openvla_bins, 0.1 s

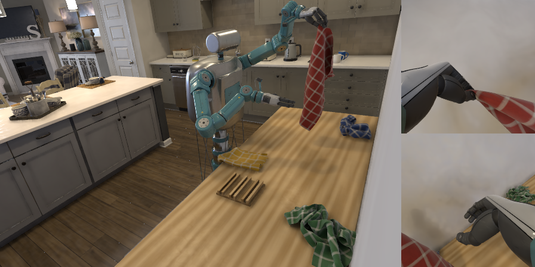R 452 -163 1296, 96 10 24, 18 40 -90, 40, tips 15 20 124, 21 75 125, 4 74 126. L 610 -537 1271, 64 76 -7, -11 17 98, 0, tips 14 -37 126, 17 -51 126, 3 -48 126. Base. Camera 1616, -11 -90 -43

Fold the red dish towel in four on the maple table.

128 128 128 128 128 128 105 128 128 128 128 128 128 128 128 128 128 128 128 128 128 128 0 128 128 128 128 128 128 128 128 128 128 128 128
